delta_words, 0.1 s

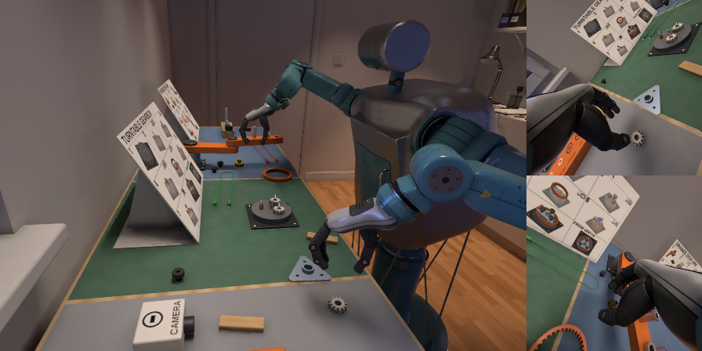R -17 306 1059, 0 100 0, -98 0 18, 42, tips 15 18 124, 24 75 125, 7 75 125. L 154 342 438, -1 100 1, 97 1 -23, 43, tips 15 -18 124, 24 -76 125, 6 -76 125. Base. Camera 440, 2 38 92, 100 -5 0

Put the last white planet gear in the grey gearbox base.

R right 0 open 1t500500500i500500500m500500500 L right 1 down 1 near 5 tipnear 1 cw 1 close 1t500500500m500500500 B500500500
